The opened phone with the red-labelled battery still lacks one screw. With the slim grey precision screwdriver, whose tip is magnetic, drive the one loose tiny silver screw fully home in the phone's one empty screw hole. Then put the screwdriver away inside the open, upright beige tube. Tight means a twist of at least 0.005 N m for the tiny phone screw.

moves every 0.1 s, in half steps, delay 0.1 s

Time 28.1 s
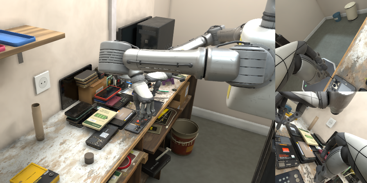C528 R519658539460591486414458472012t516531622i518571624m507547580r489544571e620594610 L511658489500600493445506583001t517458634i526441636m507440635r489435630e487575442

R500498497 L497502500499500496500
L496502498499500496500
hold
hold
hold
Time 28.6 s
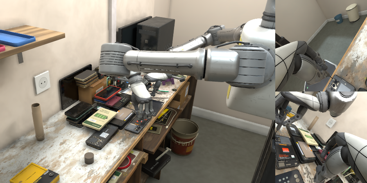C528 R518658539460591486414458472012t516531622i518571624m507547580r489544571e620594610 L511658489503600491445509583001t517458634i526441636m507440635r489435630e487576442

hold
hold
L501500499
L501502499
hold
L500502497
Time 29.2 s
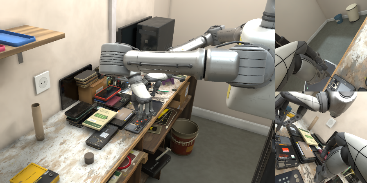C528 R518658539460591486414458472012t516531622i518571624m507547580r489544571e620594610 L511659489503600491445509583001t517458634i526441636m507440635r489435630e487576443

hold
hold
hold
hold
hold
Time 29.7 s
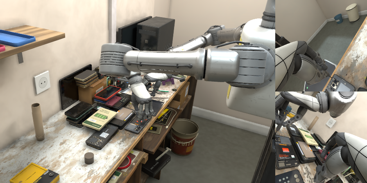C528 R518658539460591486414458472012t516531622i518571624m507547580r489544571e620594610 L511659489503600491445509583001t517457633i526441636m507440635r489435630e487576443

hold
hold
hold
hold
hold
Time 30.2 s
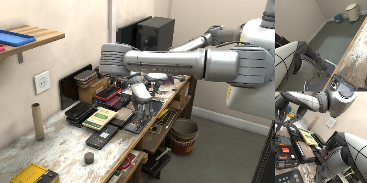C528 R518658539460591486414458472012t516531622i518571624m507547580r489544571e620594610 L511659489503600491445509583001t517457633i526441636m507440635r489435630e487576443

hold
hold
hold
L500498497
L500496497
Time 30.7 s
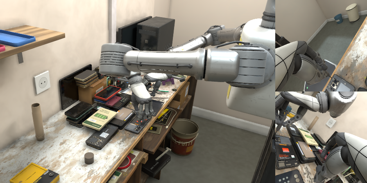C528 R518658539460591486414458472012t516531622i518571624m507547580r489544571e620594610 L511659489503600491445509583001t517457634i526441636m507440635r489435630e487576443

hold
L502496496
L502498496
hold
L501500499
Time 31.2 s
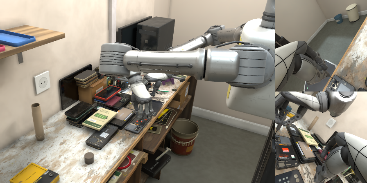C528 R518658539460591486414458471012t516531622i518571624m507547580r489544571e620594610 L511659489503600491445509583001t517457634i526441636m507440635r489435630e487576442

L501502499
hold
hold
hold
L500502497
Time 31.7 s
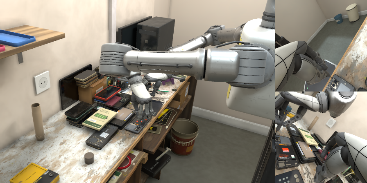C528 R518658539460591486414458472012t516531622i518571624m507547580r489544571e620594610 L511659489503600491445509583001t517457633i526441636m507440635r489435630e487576443

hold
hold
hold
hold
hold
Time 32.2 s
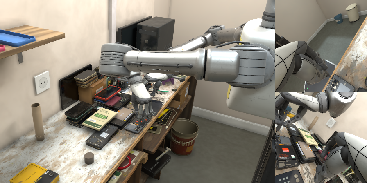C528 R518658539460591486414458472012t516531622i518571624m507547580r489544571e620594610 L511659489503600491445509583001t517457633i526441636m507440635r489435630e487576443

hold
hold
hold
hold
hold
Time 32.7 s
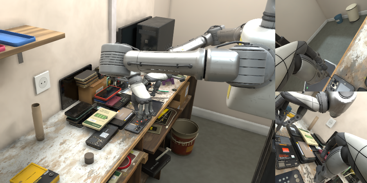C528 R518658539460591486414458472012t516531622i518571624m507547580r489544571e620594610 L511659489503600491445509583001t517457633i526441636m507440635r489435630e487576443

L502498496
L502496496
L500496497
hold
hold
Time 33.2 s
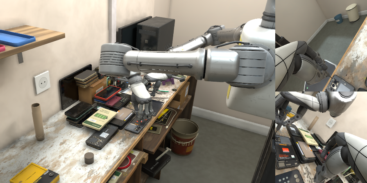C528 R518658539460591486414458472012t516531622i518571624m507547580r489544571e620594610 L510659489503600491445509583001t517457633i526441636m507440635r489435630e487576442

hold
L501500499
L500502497
hold
hold
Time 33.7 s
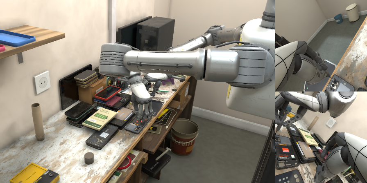C528 R518658539460591486414458472012t516531622i518571624m507547580r489544571e620594610 L510659489503600491445509583001t517457633i526441636m507440635r489435630e487576442

L503500497
hold
hold
hold
hold
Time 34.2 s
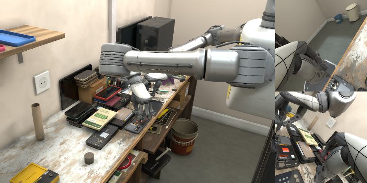C528 R518658539460591486414458472012t516531622i518571624m507547580r489544571e620594610 L511659489503600491445509583001t517457633i526441636m507440635r489435630e487576442

L500500497
hold
hold
hold
hold
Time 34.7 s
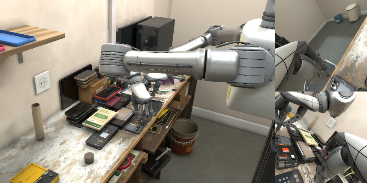C528 R518658539460591486414458472012t516531622i518571624m507547580r489544571e620594610 L510659489503600491445509583001t517457633i526441636m507440635r489435630e487576442

hold
hold
hold
hold
L501498499
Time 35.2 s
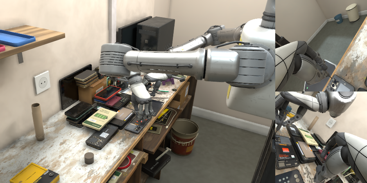C528 R518658539460591486414458472012t516531622i518571624m507547580r489544571e620594610 L510659489503600491445509583001t517457633i526441636m507440635r489435630e487576442

L501496499
hold
L500496497
hold
L500500497
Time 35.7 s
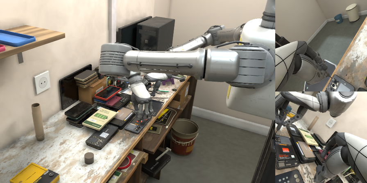C528 R518658539460591486414458472012t516531622i518571624m507547580r489544571e620594610 L510658489503600491445509583001t517457633i526441636m507440635r489435630e487576442

hold
hold
L503500497
L503502497
hold
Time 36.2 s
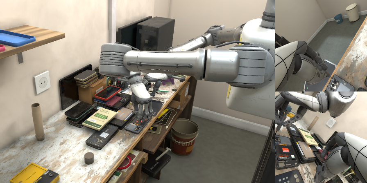C528 R518658539460591486414458472012t516531622i518571624m507547580r489544571e620594610 L511659489503600491445509583001t517457633i526441636m507440635r489435630e487576442

hold
hold
hold
L500500497
hold
